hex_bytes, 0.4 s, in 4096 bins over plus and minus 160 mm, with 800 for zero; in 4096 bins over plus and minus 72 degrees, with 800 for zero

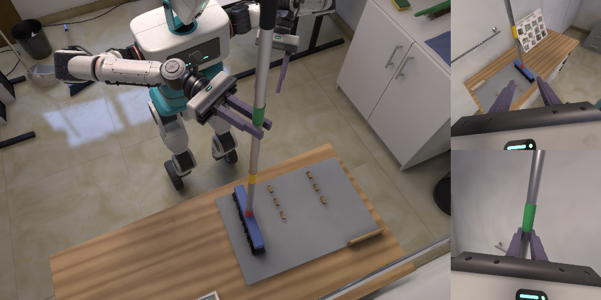R 64 618 409, 78 1 -62, -62 0 -78, 20. L 112 837 715, -21 71 -68, -96 0 29, 60. Base. Camera 1309, -2 87 50, 100 3 0

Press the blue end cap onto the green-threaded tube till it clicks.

79B7FF803800800800FFF80080080080080080087B800800800
